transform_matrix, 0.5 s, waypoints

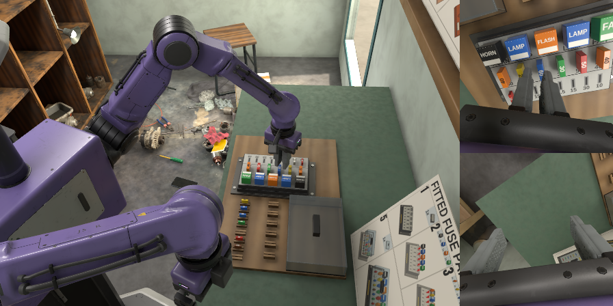R 489 2 293, 0 0 -100, 0 100 0, 94. L 413 523 95, 0 0 -100, -100 9 0, 15. Base. Camera 701 -223 905, -39 61 -69, 88 47 -7
right matrix: -1.000 0.002 -0.001 0.489 0.002 1.000 0.000 0.002 0.001 0.000 -1.000 0.293; gripper: 0.094
left matrix: -0.085 -0.996 0.005 0.413 -0.996 0.085 0.003 0.523 -0.003 -0.004 -1.000 0.095; gripper: 0.015
base: 0.000 0.000 0.000

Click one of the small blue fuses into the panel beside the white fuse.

right matrix: -1.000 0.002 0.000 0.489 0.002 1.000 0.001 0.002 0.000 0.001 -1.000 0.293
left matrix: -0.648 -0.762 0.003 0.380 -0.762 0.648 -0.001 0.427 -0.002 -0.003 -1.000 0.094
